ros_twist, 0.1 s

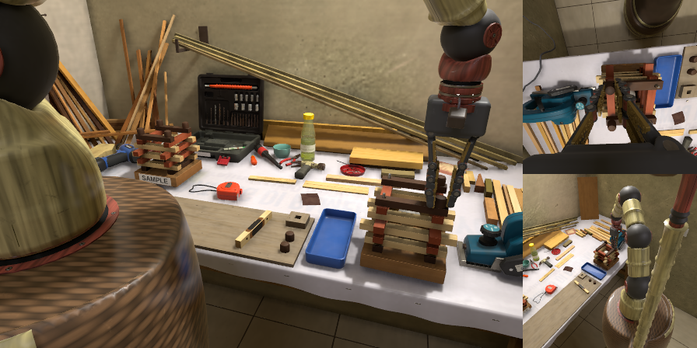R 306 -581 183, -1 0 -100, 36 93 -1, 20. Base. Camera -325 -288 503, 92 6 -40, 5 -100 -3

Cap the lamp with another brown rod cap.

twist: {linear: {x: 0.001, y: 0.014, z: -0.004}, angular: {x: 0.02, y: -0.06, z: 0.00}}
gripper: {position: 0.034}
cmd_vel: {linear: {x: 0.000, y: 0.000}, angular: {z: 0.00}}
